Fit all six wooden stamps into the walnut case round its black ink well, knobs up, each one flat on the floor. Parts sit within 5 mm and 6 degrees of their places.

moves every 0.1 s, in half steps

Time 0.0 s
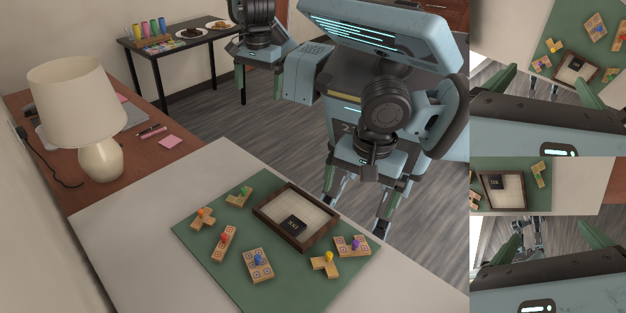C539 R511597440499600499420500560110e504550516 L557615354501600500419501559110e631573339

hold
B500498498
B500494491
B499487483
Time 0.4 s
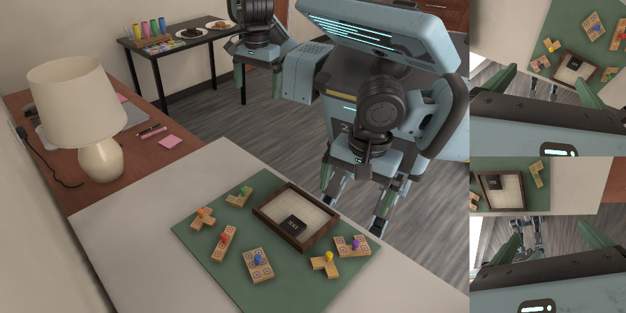C539 R510596442499600500421499561110e503550518 L554615355500600500421500561110e629573340

B499481475
B498475468
B498471463
B498469459
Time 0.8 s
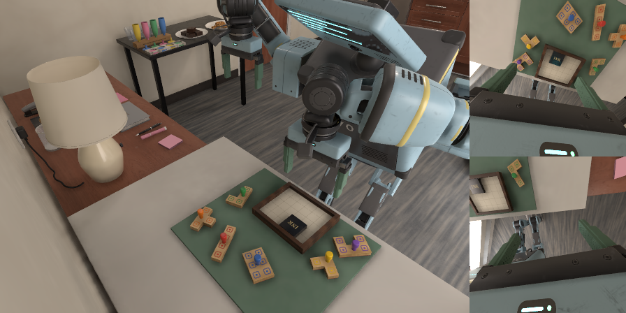C539 R499596461499600500428500569110e501550535 L534615370501600500427500569110e609573346

B497467456
B497466455
B498467456
B498469459
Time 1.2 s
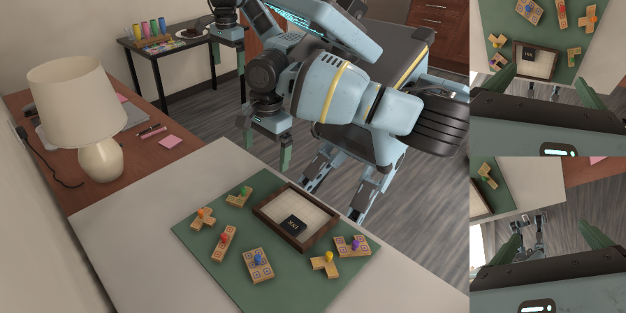C539 R490597485499600499437500577110e501550560 L514615390501600500436501577110e582573358

B498472464
B498477469
B498482475
B499487483
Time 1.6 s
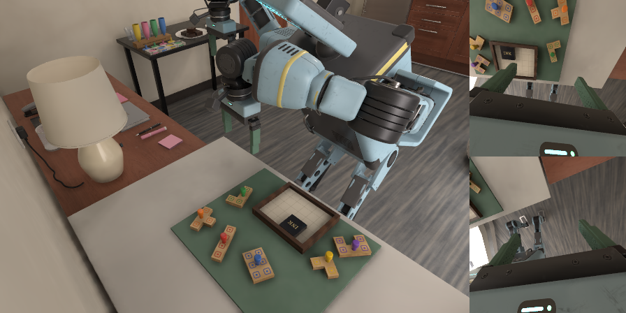C539 R484597506499600499445500584110e503550579 L498615409501600499444501583110e564573369

B500494492
hold
hold
hold
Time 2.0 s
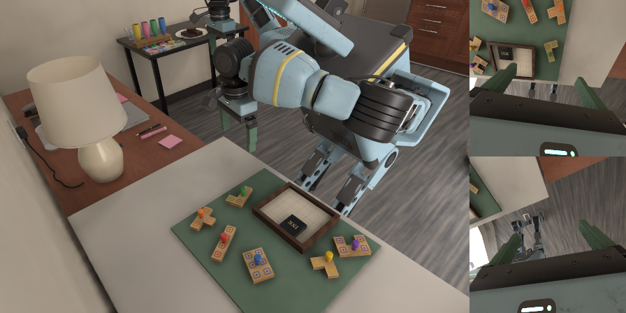C539 R484596506499600500446500584110e504550581 L497615410500600500445500583110e562573371

hold
hold
hold
hold
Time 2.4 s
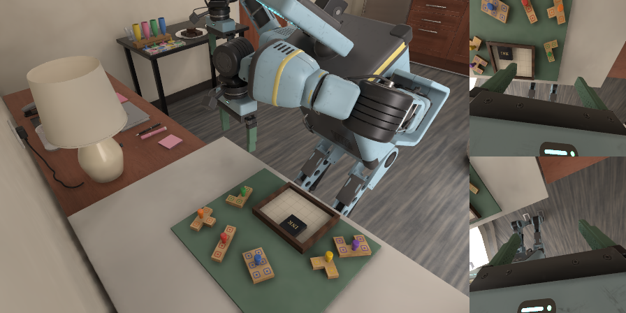C539 R484597507499600500446500584110e504550581 L497615410500600500445501584110e562573371

E503500
E519498
E547495
E581492
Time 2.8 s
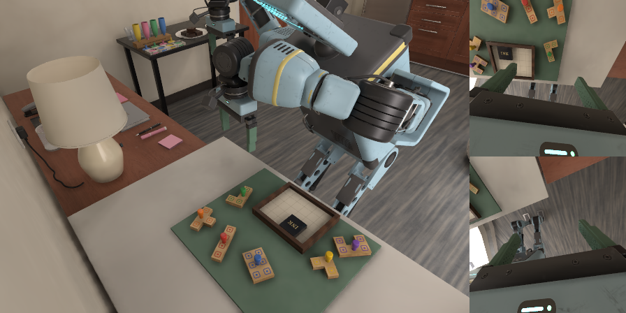C539 R484597507499600500446500584110e504550581 L497615410500600500445501584110e562573371

E611490
E631488
E637487
E629488
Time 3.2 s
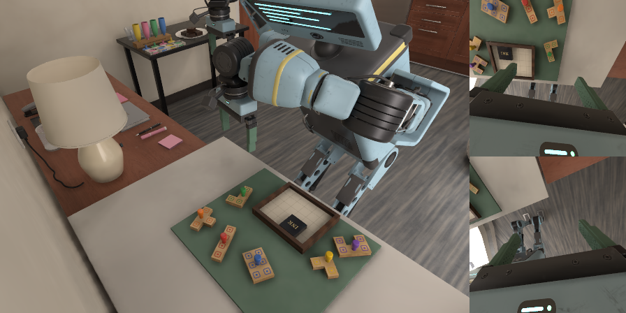C539 R484597507499600500446500584110e504550581 L497615410500600500445501584110e562573371

E608490
E575493
hold
hold
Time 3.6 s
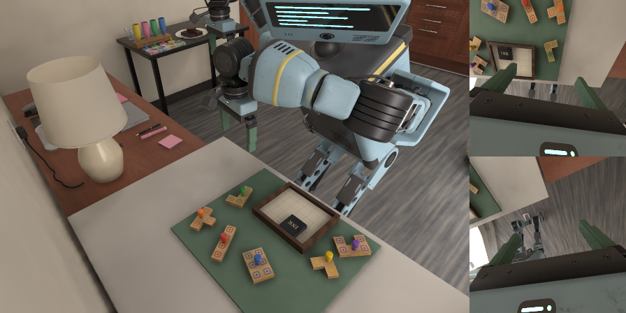C539 R484596507499600500446500584110e504550581 L497615410500600500445501584110e562573371

hold
hold
hold
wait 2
L493514496500502500460
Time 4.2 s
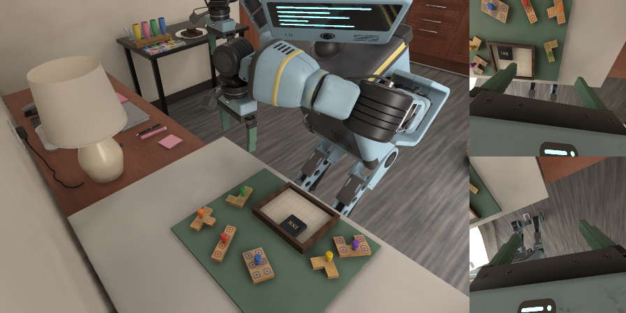C539 R484596507499600500446500584110e504550581 L497615410500600500445500584110e562573371

L482530489500506500460
L468552482500512500460
L453572476500516500460
L443588471500518500464
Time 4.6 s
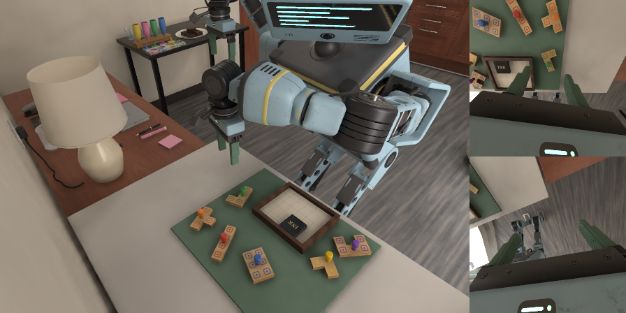C539 R484596507499600500446500584110e504550581 L489628406501600500454501589055e558580371

L440596466500520500500
L437602464500522500500e465552517
L438602466499522502500e461554522
L443592469499520502500e466554525
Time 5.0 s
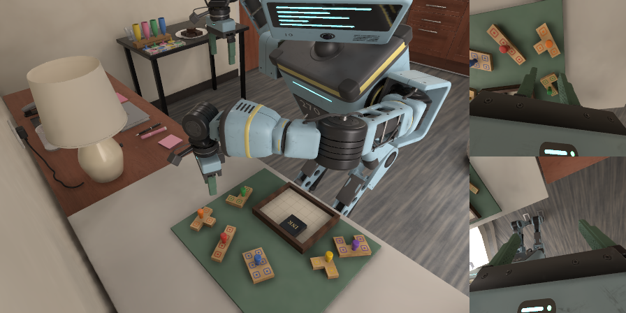C539 R484596507499600500446500584110e504550581 L476650398501600500469501595040e550592374

L450578473499516502500
L463558480499512502500
L475536487500508500500
L488518493500504500500
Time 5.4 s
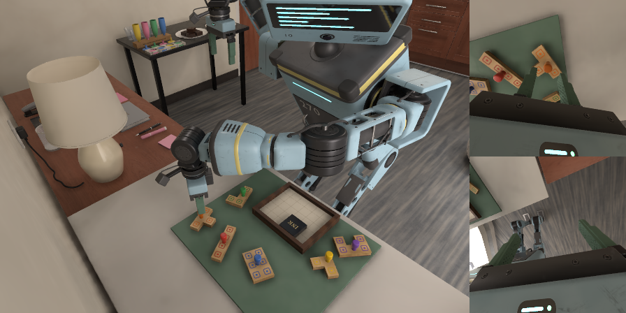C539 R484596507499600500446500584110e504550581 L468662394501600499477501597040e544601380

hold
hold
hold
L500512500
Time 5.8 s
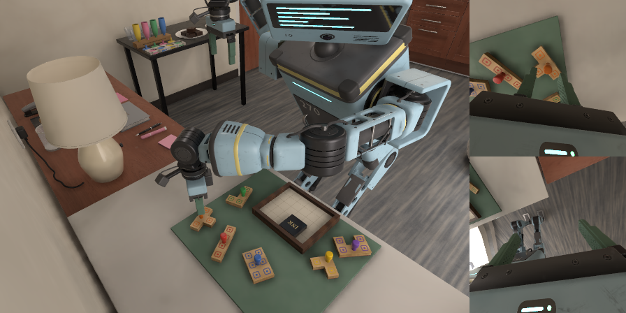C539 R484596507499600500446500584110e504550581 L468662394501600499477501597040e543601380

L500524500
L500532500
L498532499
L498526499
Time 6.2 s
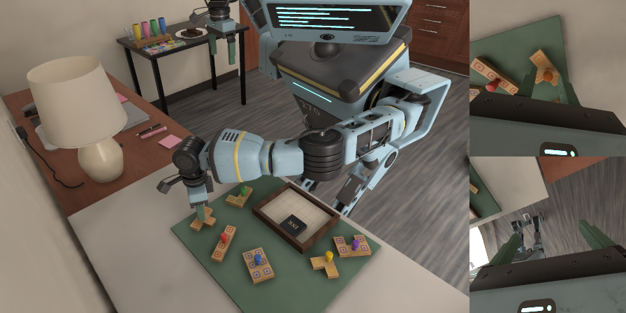C539 R484597507499600500446500584110e504550581 L468669394501600499477501597040e543605380

L500516500500500500460
L500508500
hold
hold
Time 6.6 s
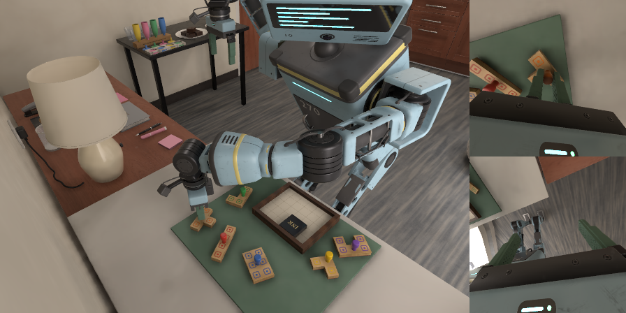C539 R484596507499600500446500584110e504550581 L468670394501600499477501597017e543606380

L501500502
hold
L500500500
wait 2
L500486500
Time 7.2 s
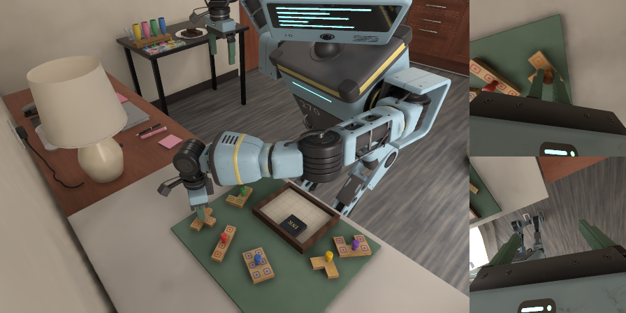C539 R484597507499600500446500584110e504550581 L468670394501600499477501597017e543606380

L502470499
L506458500500494500500
L513460502500484500500
L522472504500472500500
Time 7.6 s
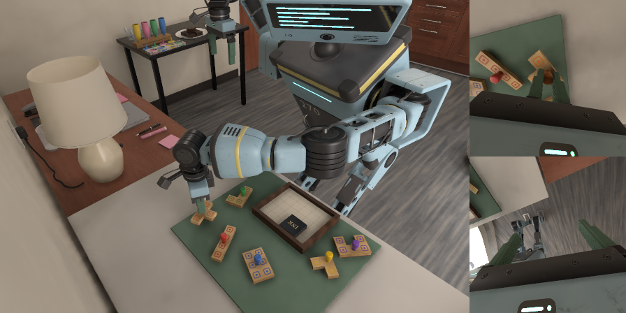C539 R484597507499600500446500584110e504550581 L469663394500600499471501596017e544601379

L533490505502458499500
L543498506502446499500
L552498507502436499500
L559500510502424499500
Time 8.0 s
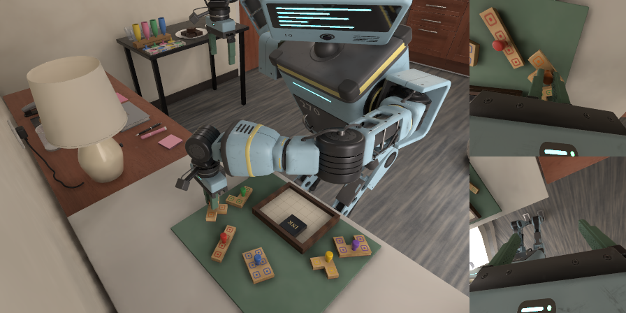C539 R484597507499600500446500584110e504550581 L479661396500600500436500577017e551599371

L564500510502416499500e543480462
L568500511502412499500e544476464
L570500512502408499500
L572502510501406498500
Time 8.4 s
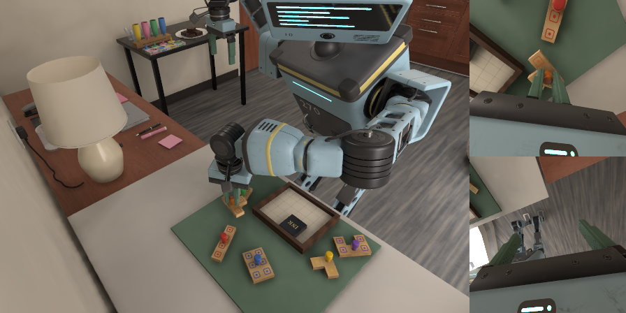C539 R484597507499600500446500584110e504550581 L494662398500600500402500521017e561595363

L571500508501406498500
L571500508501404498500e548482473
L572498510500404500500e546478478
L570498511500408500500e548484478
